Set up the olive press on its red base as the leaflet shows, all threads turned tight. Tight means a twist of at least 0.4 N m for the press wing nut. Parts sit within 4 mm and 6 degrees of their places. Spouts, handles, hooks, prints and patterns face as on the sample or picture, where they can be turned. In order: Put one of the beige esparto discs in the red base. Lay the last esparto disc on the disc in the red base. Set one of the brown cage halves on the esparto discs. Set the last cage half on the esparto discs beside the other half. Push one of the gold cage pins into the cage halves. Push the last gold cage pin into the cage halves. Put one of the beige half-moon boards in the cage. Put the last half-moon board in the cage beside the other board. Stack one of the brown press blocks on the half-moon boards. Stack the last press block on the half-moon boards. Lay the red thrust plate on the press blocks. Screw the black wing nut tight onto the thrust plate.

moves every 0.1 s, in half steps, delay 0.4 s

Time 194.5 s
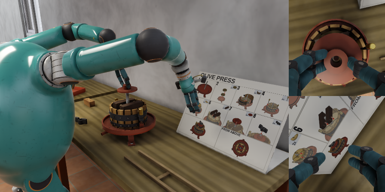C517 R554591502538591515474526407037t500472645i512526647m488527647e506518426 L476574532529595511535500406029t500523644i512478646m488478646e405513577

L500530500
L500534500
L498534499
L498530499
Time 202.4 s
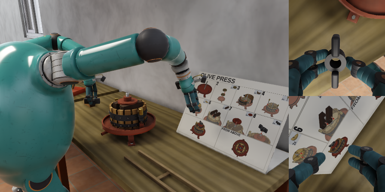C517 R553591502538591515474526407037t500472645i512526647m488527647e506518426 L429599556500600500496500400023t500520645i512479646m488481646e375526605

L567450468500464500500
L564454470500464500500
L562460471501464498500
L557466472501464498500
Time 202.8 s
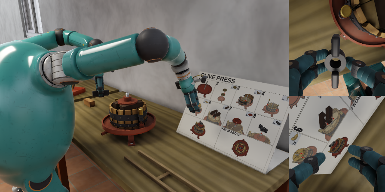C517 R553591502538591515474526407037t500472645i512526647m488527647e506518426 L443587550500600500524500403023t500520645i512479646m488481646e386520598

L553472471501464498500
L549478472500464500500
L546484475500464500500
L541490478501464498500
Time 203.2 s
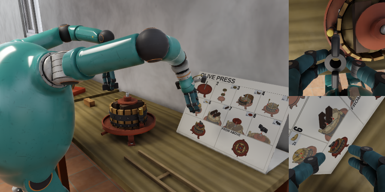C517 R554591502538591515474526407037t500472645i512526647m488527647e506518426 L457578544499600500550501413023t500520645i512479646m488481646e396515588

L537496479499464498500
L530502479498464499500
L526508480500466500500
L521510483501470498500
